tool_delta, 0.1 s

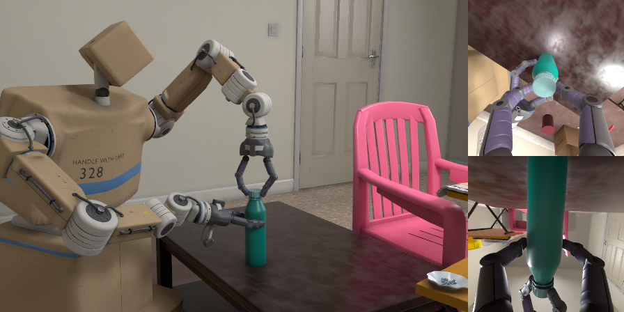R 52 411 1319, 85 26 45, -47 0 88, 52, tips 0 -37 146, 0 32 146. L 60 329 1315, -1 100 -1, 93 1 -36, 30, tips 0 21 145, 0 -26 146. Camera 919, 0 17 98, 100 0 0

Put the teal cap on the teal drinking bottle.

R500500500500500500485t500528492i500461484 L499498501500500557485t500469484i500546474
